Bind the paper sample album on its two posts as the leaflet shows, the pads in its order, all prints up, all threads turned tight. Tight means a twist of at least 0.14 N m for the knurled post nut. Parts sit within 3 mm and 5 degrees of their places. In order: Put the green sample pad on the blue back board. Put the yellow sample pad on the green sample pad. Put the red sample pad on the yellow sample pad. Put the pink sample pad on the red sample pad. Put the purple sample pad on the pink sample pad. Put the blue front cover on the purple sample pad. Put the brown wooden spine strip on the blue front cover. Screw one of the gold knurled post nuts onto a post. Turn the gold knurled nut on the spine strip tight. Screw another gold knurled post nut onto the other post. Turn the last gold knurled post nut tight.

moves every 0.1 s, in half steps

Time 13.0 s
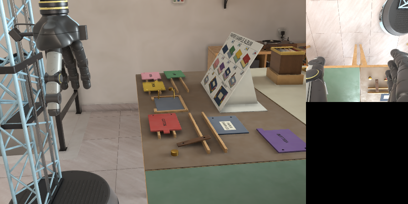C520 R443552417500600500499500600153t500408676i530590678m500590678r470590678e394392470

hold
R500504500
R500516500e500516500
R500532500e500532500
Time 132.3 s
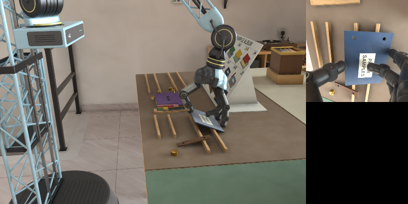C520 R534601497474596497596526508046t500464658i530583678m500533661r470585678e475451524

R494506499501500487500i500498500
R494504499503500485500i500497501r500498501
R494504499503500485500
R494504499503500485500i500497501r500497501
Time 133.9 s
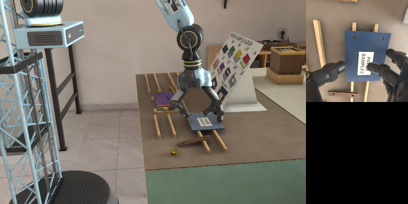C520 R531602497509600501599491509046t500464658i530578678m500533661r470574681e461439514

R500498500500500498500t500497504i500530490m500506506r500536487
R500492502t500496508i500543482m500509511r500544482
R500486500t500490515i500534484m500512515r500535484
R498480500t500486514i500517489m500511511r500516489
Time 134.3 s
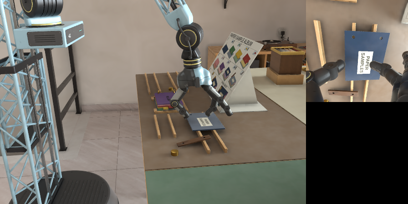C520 R531601497510599501599490509060t500459666i530616664m500543672r470612667e460438514

R498480500t500487510i500509493m500510506r500512490
R500478500t500486505m500510502
R502474500t500488502m500511501r500507495
R502472500t500487500m500511500r500502499
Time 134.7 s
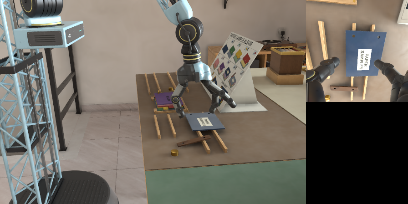C520 R531596497510600501599490509090t500443676i530625657m500556678r470624657e458434515

R500472502t500488500m500511500r500501500
R502478501500500502500t500488500m500511500
R506484501501500504500t500489500m500510500
R511492502499500504500
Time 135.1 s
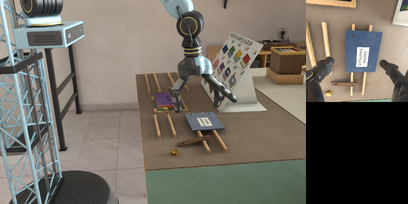C520 R532591497509600501599491508117t500429676i530625657m500569678r470624658e457432516

R513496503499500504500
R514498505499500506500
R515500503499502506500t500499500
R517502502499502506500
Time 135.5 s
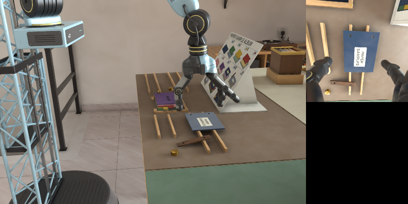C520 R535591497505600500600495508123t500426676i530625657m500572678r470623658e460433518

R515504505499500506500
R513504503499500504500
R511506504499500504500e513514503
R511506502499500504500e511514502
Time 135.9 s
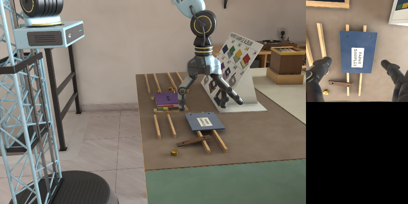C520 R537592498501600500600499508124t500425676i530625657m500572678r470623658e463436520

R507510503e511512502
R504510501e509510502
R504510501498500500500e509508502
hold
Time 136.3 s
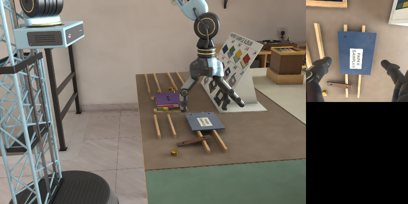C520 R539594498500600499600500508124t500425676i530625657m500572678r470623658e465439520

hold
hold
hold
R498520500
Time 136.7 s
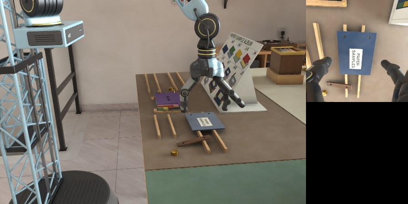C520 R539594498500600499600500508124t500425676i530625657m500572678r470623658e465439520

R496538501
R496546501
R498536500
R498530500498500500500
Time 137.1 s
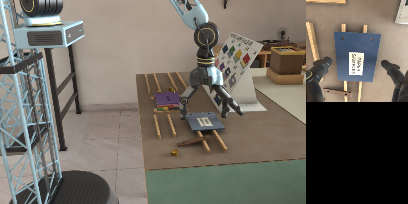C520 R538602498499600499600501508124t500425676i530625657m500572678r470623658e468444519

R500526500
R500518500
hold
hold
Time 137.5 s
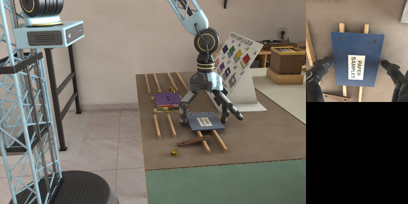C520 R538606498499600499600501508124t500425676i530625657m500572678r470623658e469446519

hold
R502498500t500502500m500498500
R502496500t500506500m500495500
Rt500509500m500491500
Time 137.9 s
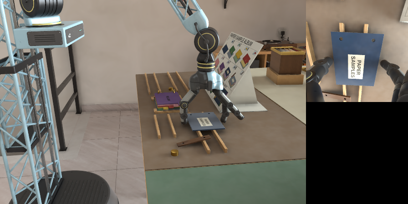C520 R538605498499600498600501508118t500428676i530625657m500569678r470623658e469446519

Rt500510500m500495500
Rm500495500
Rt500497500m500496500
Rt500502501i500497502m500485501r500499501
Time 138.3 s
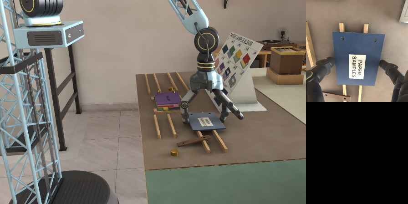C520 R538605498499600498600501508110t500432676i530625657m500565678r470623658e469446519

Rt500509501i500493506m500477500r500495504
R500498500t500514501i500493506m500477500r500491507
R500496500t500519501i500492506m500476499r500492507
R500492500t500519500i500492506r500492506
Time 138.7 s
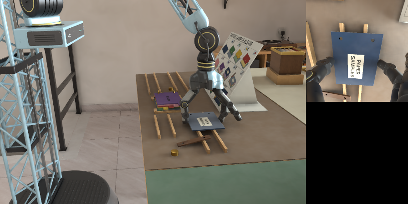C520 R538605498499600498600501508106t500432676i530615665m500561678r470615665e469446519

R500486500i500492506m500476498r500492505
R500480500i500492505r500492505
R498478500i500492505r500492505
R500476500i500492505m500474498r500492505
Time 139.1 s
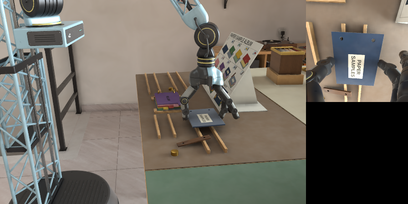C520 R538601498499600498600501508106t500433676i530606671m500561678r470605671e468443520

R500476500i500492504r500493504
R500484500
Rt500516501i500496502m500475499
Ri500495502m500476499r500498501
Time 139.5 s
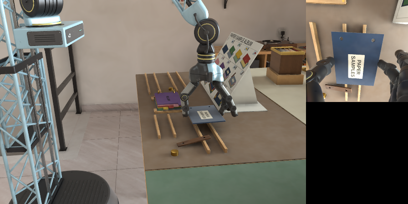C520 R538598498499600498600501508106t500432676i530599675m500561678r470600674e467441520

hold
R499496502t500518501m500475499r500498501
R497480505
R493464514
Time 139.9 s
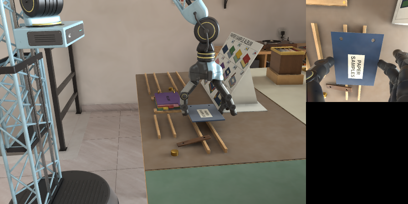C520 R538596499499600498600501508106t500432676i530595676m500561678r470598675e466440521

R480460538
R466468564
R459478578500500502500
R455484579
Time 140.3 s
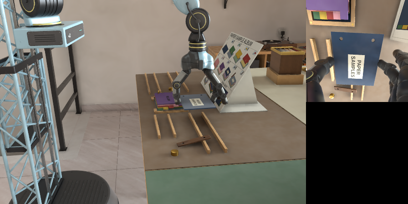C520 R531590512499600498600501508106t500432676i530595676m500561678r470598675e463430527

R455490579
R455494580
R456498582500500502500
R456500582
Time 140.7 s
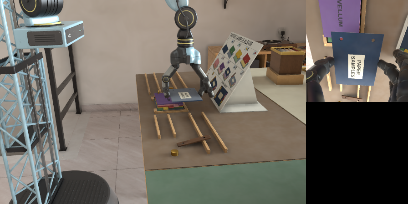C520 R522589528499600498600501508106t500432676i530595676m500561678r470598675e463423537

R455504580
R455508580
R457510578
R458512576
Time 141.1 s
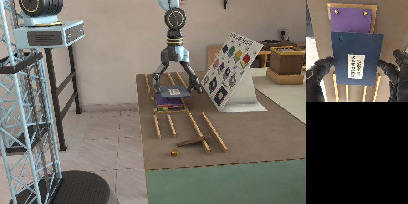C520 R513591545499600498600502508106t500432676i530595676m500561678r470598675e463418548

R466516557
R478516538499498502500e511504522
R490512517e506506509
R497504507500500502500e502504501
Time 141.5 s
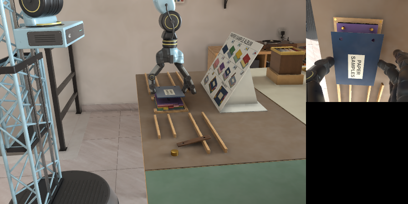C520 R509594552498600498600502508106t500432676i530595676m500561678r470598675e466418554

hold
hold
hold
R496504517501500498500
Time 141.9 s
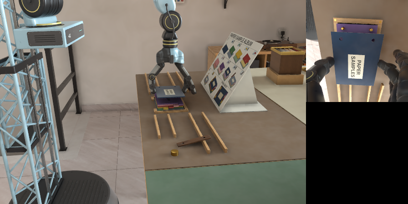C520 R510594552498600498600503508106t500432676i530595676m500561678r470598675e466418554

R491508533501498496500
R493514530
R497514515
R499512502
